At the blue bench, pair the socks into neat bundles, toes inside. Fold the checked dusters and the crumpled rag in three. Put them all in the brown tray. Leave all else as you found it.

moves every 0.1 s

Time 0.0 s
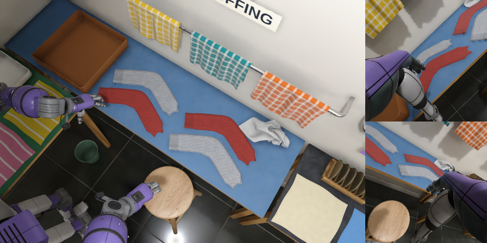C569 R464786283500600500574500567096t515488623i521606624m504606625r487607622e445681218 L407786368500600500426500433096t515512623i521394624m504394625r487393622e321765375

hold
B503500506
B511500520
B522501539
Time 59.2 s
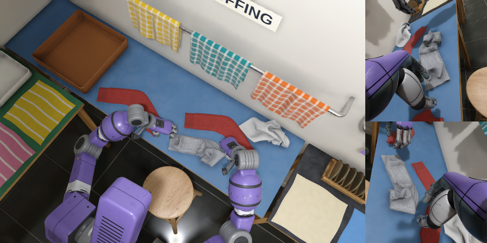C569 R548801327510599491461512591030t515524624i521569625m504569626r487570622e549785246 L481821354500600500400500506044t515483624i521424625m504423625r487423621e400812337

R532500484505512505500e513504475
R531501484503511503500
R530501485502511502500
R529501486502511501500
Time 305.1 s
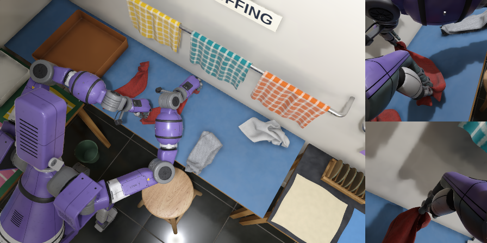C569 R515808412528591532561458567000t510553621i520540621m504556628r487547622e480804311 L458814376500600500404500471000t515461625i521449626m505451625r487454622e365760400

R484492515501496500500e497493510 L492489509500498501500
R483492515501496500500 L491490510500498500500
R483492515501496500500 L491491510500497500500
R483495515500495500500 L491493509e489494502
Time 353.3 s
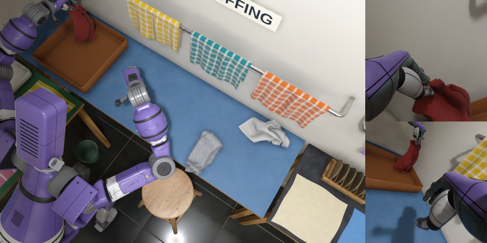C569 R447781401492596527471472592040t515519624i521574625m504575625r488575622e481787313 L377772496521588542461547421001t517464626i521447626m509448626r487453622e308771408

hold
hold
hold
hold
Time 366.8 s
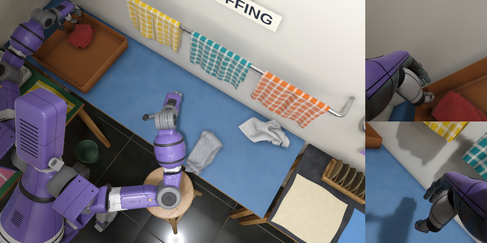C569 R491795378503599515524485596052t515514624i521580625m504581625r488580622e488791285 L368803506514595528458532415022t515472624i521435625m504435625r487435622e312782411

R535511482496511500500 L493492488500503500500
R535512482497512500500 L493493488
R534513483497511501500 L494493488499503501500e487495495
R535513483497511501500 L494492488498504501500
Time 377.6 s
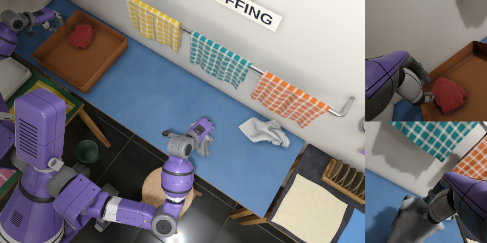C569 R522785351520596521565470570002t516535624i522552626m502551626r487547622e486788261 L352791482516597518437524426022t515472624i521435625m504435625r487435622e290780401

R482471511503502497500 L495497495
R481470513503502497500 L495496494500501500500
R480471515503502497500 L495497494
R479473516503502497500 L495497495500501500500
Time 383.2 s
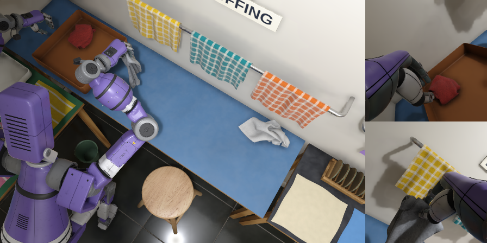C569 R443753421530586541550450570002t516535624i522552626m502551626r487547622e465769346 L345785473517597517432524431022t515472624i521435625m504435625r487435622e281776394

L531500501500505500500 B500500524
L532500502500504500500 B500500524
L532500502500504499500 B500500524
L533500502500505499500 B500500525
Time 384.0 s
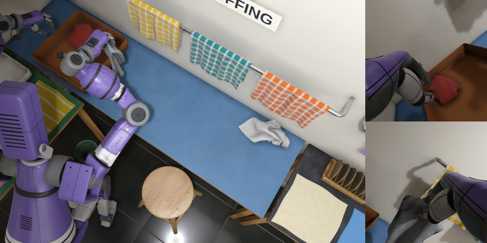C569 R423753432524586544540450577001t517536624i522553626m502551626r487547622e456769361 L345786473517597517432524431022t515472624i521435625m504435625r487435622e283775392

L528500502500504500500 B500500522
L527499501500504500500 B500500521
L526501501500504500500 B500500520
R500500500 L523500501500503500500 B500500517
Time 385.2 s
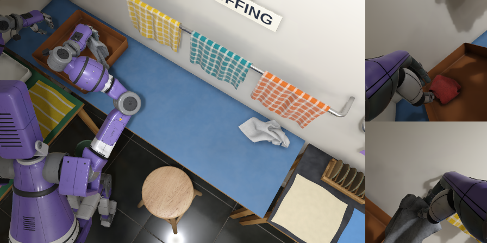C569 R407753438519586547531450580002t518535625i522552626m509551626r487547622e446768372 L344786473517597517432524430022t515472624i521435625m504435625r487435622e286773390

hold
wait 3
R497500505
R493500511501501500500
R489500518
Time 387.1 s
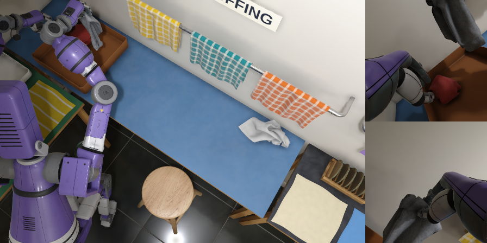C569 R397754471524582551535443575002t518535625i522553626m509551626r487547622e424766380 L345786473517597517432524430022t515472624i521435625m504435625r487435622e286773390

R501505527503501499500
R503507526503501499500
R504508525503501499500
R506509523502501499500
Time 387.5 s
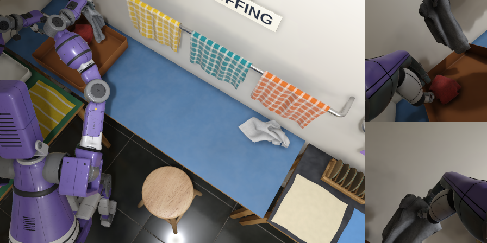C569 R398756482526580553535440572002t518535625i522553626m509551626r487547622e416766382 L345786473517597517432524430022t515472624i521435625m504435625r487435622e286773390

R506510521502501499500
R506511518502501500500
R507513515502501500500
R506512511
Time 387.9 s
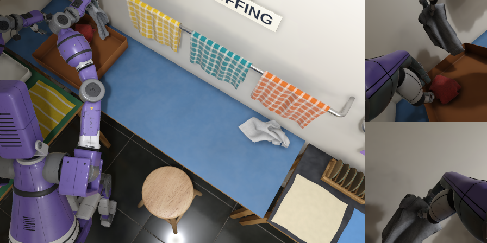C569 R401761489527579554536439571002t518535625i522553626m509551626r487547622e411767383 L344786473517597517432524430022t515472624i521435625m504435625r487435622e286773390

R505510508501501499500
R502505505
hold
R500500500
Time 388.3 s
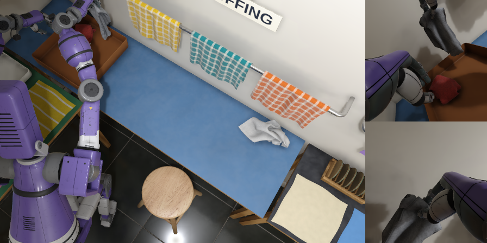C569 R402763491528579555536438570002t518535625i522553626m509551626r487547622e409768383 L344786473517597517432524430022t515472624i521435625m504435625r487435622e286773390

hold
hold
hold
hold
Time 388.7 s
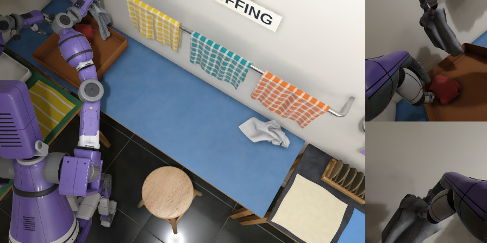C569 R402763491528579555536438570002t518535625i522553626m509551626r487547622e409768383 L345786473517597517432524430022t515472624i521435625m504435625r487435622e286773390

hold
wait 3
R500504501
R500509502499500501500
R500515502
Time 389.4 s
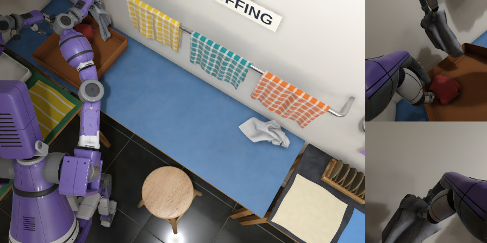C569 R402766491528579554537439570002t518535625i522553626m509551626r487547622e409769383 L345786473517597517432524430022t515472624i521435625m504435625r487435622e286773390

R500517502499500501500
R500520502498501501500
R500519501498500501500
R499519499498500501500
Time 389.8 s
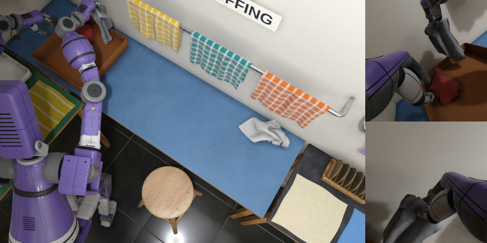C569 R402773492527581552538441572002t518535625i522552626m509551626r487547622e410773384 L344786473517597517432524430022t515472624i521435625m504435625r487435622e286773390

R499520498e510508501
R497516495499500501500e510508501
R495513491498500501500e511508500
R493510486
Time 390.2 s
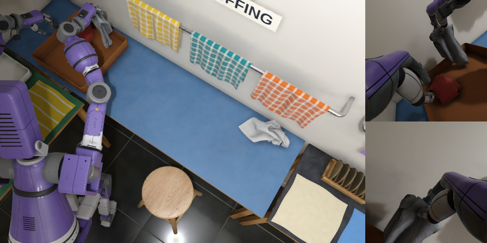C569 R400780489526582550539443573002t518535625i522552626m509551626r487547622e415777384 L344786473517597517432524430022t515472624i521435625m504435625r487435622e286773390

R492510484498500500500
R492509484498500501500
R492510485498500501500
R492510485498500501500
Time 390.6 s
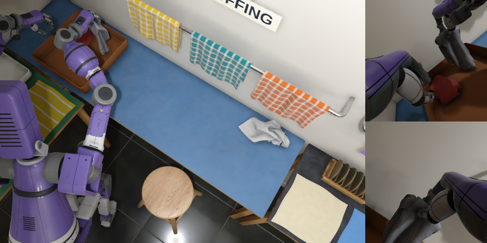C569 R397783483525583549539445574002t518535625i522552626m509551626r487547622e420780384 L344786473517597517432524430022t515472624i521435625m504435625r487435622e286773390

R492511485498500501500
R493510486498500501500
R494512487497500501500
R493513488497500501500
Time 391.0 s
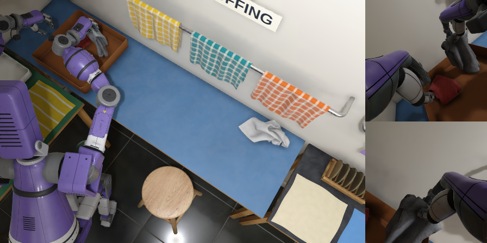C569 R394789476524585546540448576002t518535625i522552626m509551626r487547622e423784383 L345786473517597517432524430022t515472624i521435625m504435625r487435622e286773390

R493513488497500501500
R494513488497500501500
R495513488497500502500e505504499
R494514488497500502500
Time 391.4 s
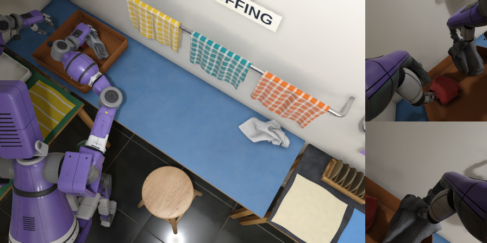C569 R391794471522588543541452578002t518535625i522552626m509551626r487547622e425787383 L345786473517597517432524430022t515472624i521435625m504435625r487435622e286773390

R494514489497500501500
R494515489497500501500
R494514489497500501500
R494514489497500501500
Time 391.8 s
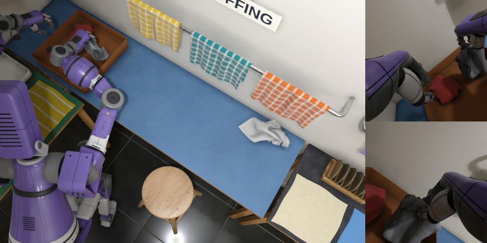C569 R389800467521589540541455579002t518535625i522552626m509551626r487547622e426790382 L344786473517597517432524430022t515472624i521435625m504435625r487435622e286773390

R494514489498500501500
R495514490498500501500
R495513492498500501500
R496510493498500501500
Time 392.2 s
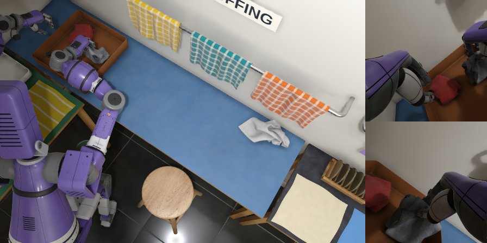C569 R387806463519591538542458580002t518535625i522552626m509551626r487547622e427794382 L345786473517597517432524430022t515472624i521435625m504435625r487435622e286773390

R497507495498500501500
R499504497
hold
hold
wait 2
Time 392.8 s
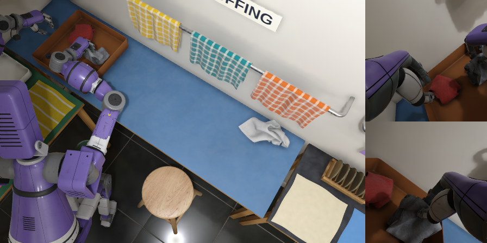C569 R386807461519591536542459581002t518535625i522552626m509551626r487547622e427795382 L344786473517597517432524430022t515472624i521435625m504435625r487435622e286773390

R499503499499501500500
R499507499499502501500
R501509501498502501500
R504508504497501501500e500499500
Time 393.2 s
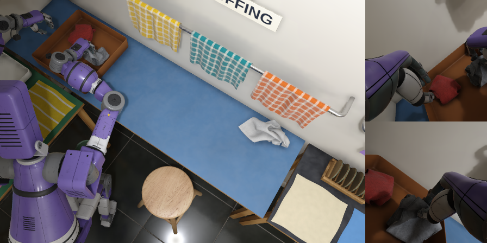C569 R386810461518592534544462581002t518535625i522552626m509551626r487547622e426796382 L344786473517597517432524430022t515472624i521435625m504435625r487435622e286773390

R507507509497501502500e500497501
R509506512497501502500
R509507513497501502500
R509506512498501501500
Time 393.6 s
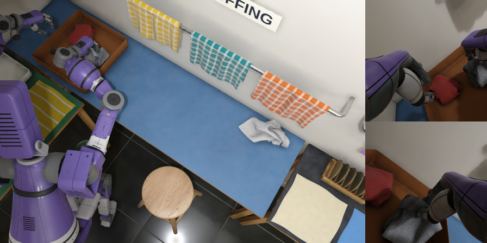C569 R390813466516594529546466582002t518535625i522552626m509551626r487547622e425795382 L344786473517597517432524430022t515472624i521435625m504435625r487435622e286773390

R509507511499502501500
R508508511499502501500
R507508511498501501500
R507508510498501501500
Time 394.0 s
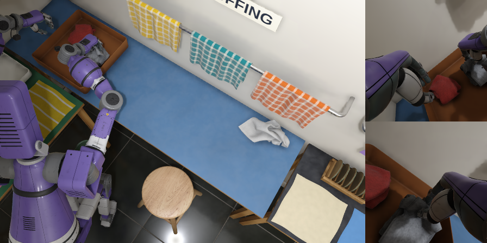C569 R392816470516595527548469582002t518535625i522552626m509551626r487547622e424795383 L345786473517597517432524430022t515472624i521435625m504435625r487435622e286773390

R507507510
R507508510499501501500
R508508510499501501500
R507509510499501501500
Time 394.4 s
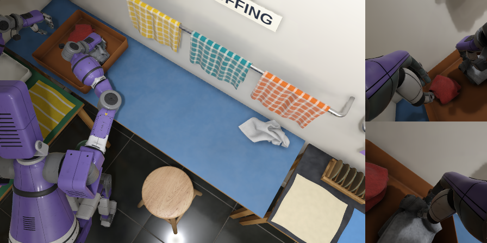C569 R395819474515596525550471582002t518535625i522552626m509551626r487547622e422796383 L344786473517597517432524430022t515472624i521435625m504435625r487435622e286773390

R507509510499501501500
R506509510499501501500
R506508509499501501500
R505508508
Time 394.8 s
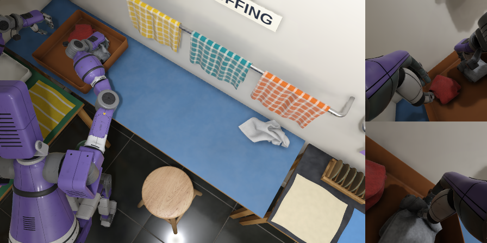C569 R398823478514596522552474581002t518535625i522552626m509551626r487547622e419796384 L345786473517597517432524430022t515472624i521435625m504435625r487435622e286773390

R504506506499500500500
R504505505
R502502503
hold
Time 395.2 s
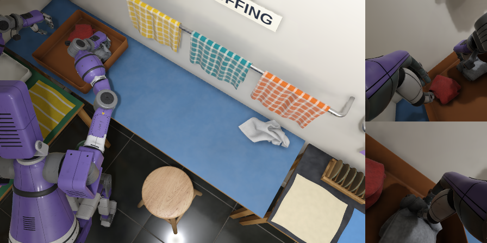C569 R400825480514597522552474582002t518535625i522552626m509551626r487547622e417796384 L344786473517597517432524430022t515472624i521435625m504435625r487435622e286773390

hold
R501500501t502539481i496474487
R502500503501500500500t501530487i497482492m496492495r499505501
R502500503t498508496i499502499m496507498r499514501
R501500503t498489499i499517499m497518499r499522500
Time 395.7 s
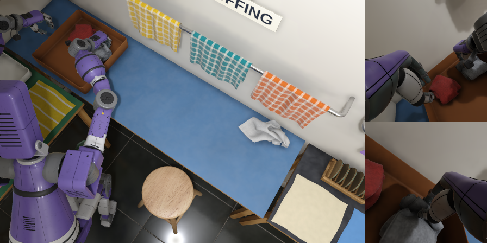C569 R400825481514596522552473581003t517536624i522554627m505553626r487552623e417796384 L344786473517597517432524430022t515472624i521435625m504435625r487435622e286773390

R501500503501499499500t498484500i499519499r500516499
R501500503t498482501i499519498m499517500r502508499
R503500503t499491500i500508499m499507500r501507500
R502500503501500500500t500498500i500501500
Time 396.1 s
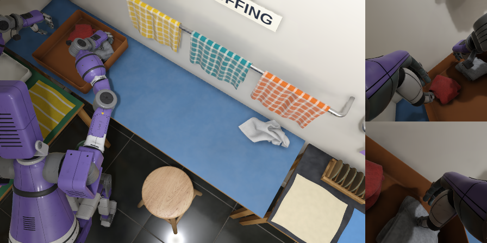C569 R401825482515596523551472582039t515520624i521574625m504573625r488569622e417796384 L345786473517597517432524430022t515472624i521435625m504435625r487435622e286773390

R502500503t500501500m500499500r500504500
R502501503
R502500503501499499500t500501500
R502500503
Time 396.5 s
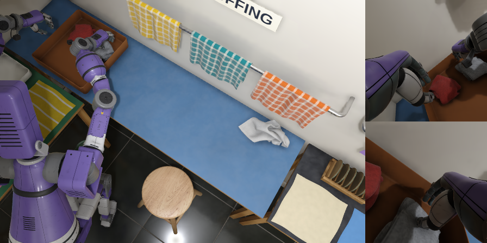C569 R401825483515596524551472581037t515521624i521573625m504572625r488573622e416796384 L345786473517597517432524430022t515472624i521435625m504435625r487435622e286773390

hold
hold
hold
R502498505502500499500
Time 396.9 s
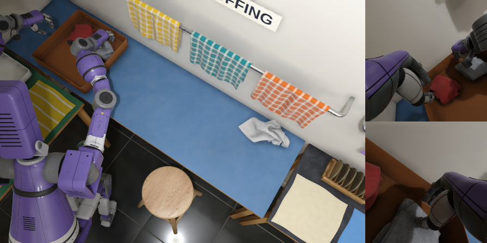C569 R402825484515596525550470582037t515521624i521572625m504572625r488572622e416796384 L344786473517597517432524430022t515472624i521435625m504435625r487435622e286773390

R504496509504499498500
R504491507505498497500
R502487503505498497500
R501481501505499497500
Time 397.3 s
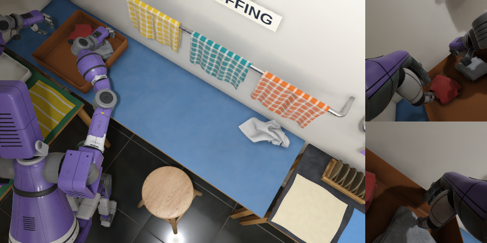C569 R403821487519593532547463580037t515521624i521572625m504572625r488573622e417795384 L345786473517597517432524430022t515472624i521435625m504435625r487435622e286773390

R500478500504499498500e507491499
R500478498503498499500e509489500
R500480496
R501483492499498500500
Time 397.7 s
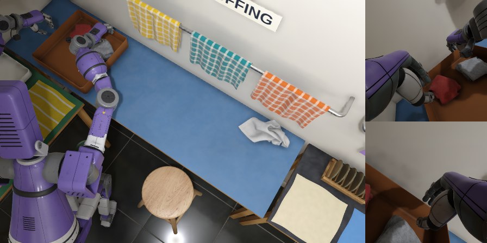C569 R403812486519591535545460580037t515521624i521572625m504572625r488573622e420791384 L345786473517597517432524430022t515472624i521435625m504435625r487435622e286773390

R500482488
R500483485499498501500
R500485482
R501486481499498501500
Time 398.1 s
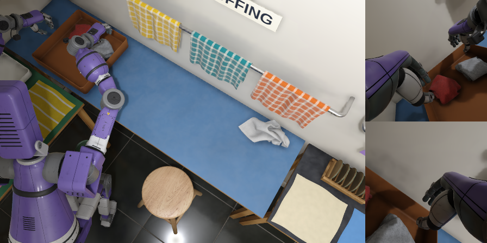C569 R403806480518592535543461581037t515521624i521572625m504572625r488573622e426790382 L344786473517597517432524430022t515472624i521435625m504435625r487435622e286773390

R500487480
R500488481498498500500
R500489481497498500500
R501490482497497501500
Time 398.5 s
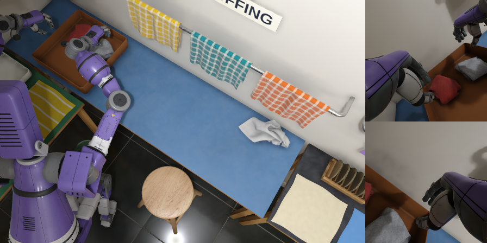C569 R403800471516593533540463584037t515521624i521572625m504572625r488573622e433790380 L344786473517597517432524430022t515472624i521435625m504435625r487435622e286773390

R501491482498497501500
R502492481498497501500e516495494
R502491480498497501500e515495494
R502492480498497501500
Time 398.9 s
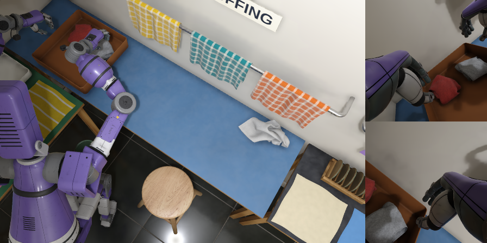C569 R404797463513594532537465586037t515521624i521572625m504572625r488573622e439788378 L345786473517597517432524430022t515472624i521435625m504435625r487435622e286773390

R501493480497497501500
R502495481
R501495483498498501500
R501497486498498501500
